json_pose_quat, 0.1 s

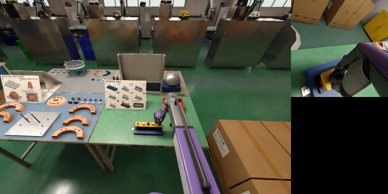R 626 170 117, 1 0 -100, -71 71 -1, 20, tips 16 29 121, 21 63 123, 4 66 123, -13 59 120, -28 61 107. Base. Camera 39 186 894, 74 13 -66, 17 -98 0
{"arm": {"position": [0.626, 0.170, 0.117], "rotation": [0.004, -0.382, 0.924, -0.002], "gripper": 0.020, "thumb": [0.016, 0.029, 0.121], "index": [0.021, 0.063, 0.123], "middle": [0.004, 0.066, 0.123], "ring": [-0.013, 0.059, 0.120], "little": [-0.028, 0.061, 0.107]}, "base": [0.000, 0.000, 0.000]}

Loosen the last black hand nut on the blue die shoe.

{"arm": {"position": [0.628, 0.171, 0.118], "rotation": [0.000, -0.492, 0.871, -0.001], "thumb": [0.016, 0.028, 0.121], "index": [0.021, 0.064, 0.123], "middle": [0.004, 0.067, 0.123], "ring": [-0.013, 0.060, 0.120], "little": [-0.028, 0.062, 0.107]}}
